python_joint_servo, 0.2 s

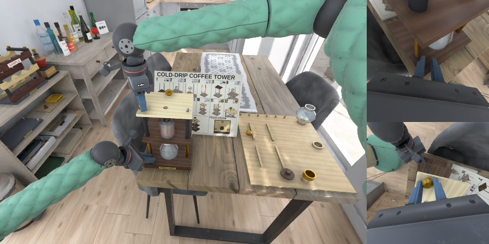R joints 107 21 -101 109 103 -81 -23, 657 86 291, 1 -1 -100, 95 31 0, 27. L joints 27 47 -48 128 47 -58 7, 623 86 43, 41 -59 -70, -82 -58 0, 16. Torso joints 645. Base. Camera 145 -6 652, 75 -7 -66, -9 -100 0
right.servo_j([1.868, 0.368, -1.769, 1.898, 1.795, -1.406, -0.397])
right.gripper.move(0.027)
left.servo_j([0.467, 0.826, -0.838, 2.241, 0.821, -1.007, 0.122])
left.gripper.move(0.016)
torso.move(0.645)
base.move(0.000, 0.000, 0.000)

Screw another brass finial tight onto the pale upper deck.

right.servo_j([1.896, 0.365, -1.801, 1.899, 1.817, -1.371, 0.055])
right.gripper.move(0.021)
left.servo_j([0.467, 0.822, -0.844, 2.234, 0.819, -1.013, 0.121])
